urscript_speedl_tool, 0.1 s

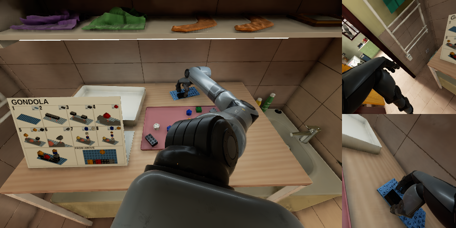R 72 553 761, -9 99 6, -59 -10 80, 44, tips 17 15 124, 26 77 125, 6 76 125, -13 41 67. L -507 246 -32, 0 100 0, 96 0 -27, 96, tips 17 13 122, 29 -106 123, 6 -107 125, -18 -107 121. Base. Head -75 45. Camera 594, 0 70 71, 100 0 0

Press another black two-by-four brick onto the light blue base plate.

speedl(in_tool([0.000, 0.000, 0.000, 0.00, 0.00, 0.00]), a=5) # right
rq_move(141) # right
set_thumb([0.000, 0.000, 0.000]) # right
set_index([0.000, 0.000, 0.000]) # right
set_middle([0.000, 0.000, 0.000]) # right
set_ring([0.000, 0.000, 0.000]) # right
speedl(in_tool([0.000, 0.000, 0.000, 0.00, 0.00, 0.00]), a=5) # left
rq_move(0) # left
set_thumb([0.000, 0.000, 0.000]) # left
set_index([0.000, 0.000, 0.000]) # left
set_middle([0.000, 0.000, 0.000]) # left
set_ring([0.000, 0.000, 0.000]) # left
set_base([0.000, 0.000, 0.00])
set_head([0.00, 0.00])
